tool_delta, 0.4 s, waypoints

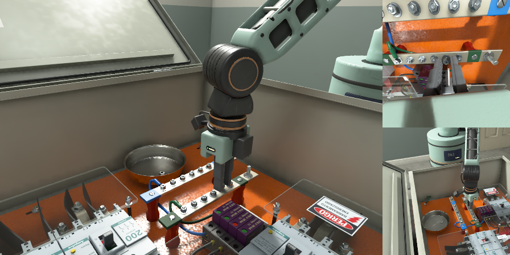R 66 308 422, 0 100 0, 65 0 76, 15. Camera 1005, 1 39 92, 100 -2 0

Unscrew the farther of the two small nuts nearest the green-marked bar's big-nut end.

R500500500500500615500
